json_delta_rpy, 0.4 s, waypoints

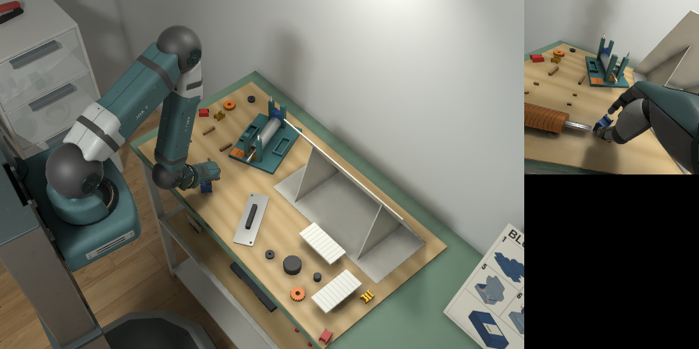R 398 128 62, 7 35 -94, 99 -16 1, 19, tips 15 23 125, 15 70 125, 6 43 74. Base. Camera -35 -896 1467, 32 53 -78, 84 -55 -2

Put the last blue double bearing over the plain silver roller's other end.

{"arm": {"position": {"x": -0.2, "y": 2.1, "z": 0.7}, "rotation": {"roll": -17.3, "pitch": 3.1, "yaw": 22.4}, "thumb": {"thumb_x": 0.1, "thumb_y": -0.1, "thumb_z": 0.0}, "index": {"index_x": -0.1, "index_y": -0.2, "index_z": -0.1}, "middle": {"middle_x": 0.0, "middle_y": 0.1, "middle_z": -0.2}}}
